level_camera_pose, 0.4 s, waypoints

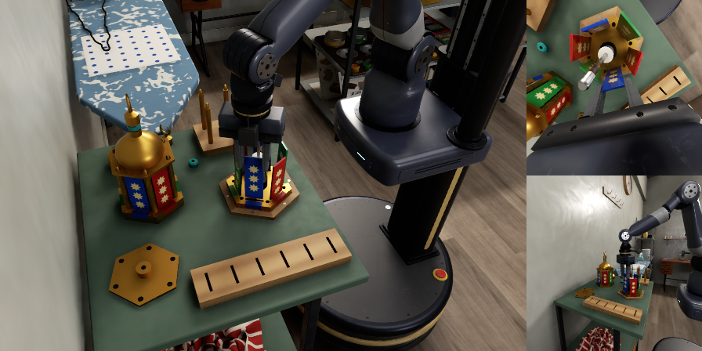R -16 552 626, 1 100 3, 98 0 -18, 37. Base. Camera 683, 0 68 73, 100 0 0
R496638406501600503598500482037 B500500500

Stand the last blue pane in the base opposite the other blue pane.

R496639406501600503598500482001
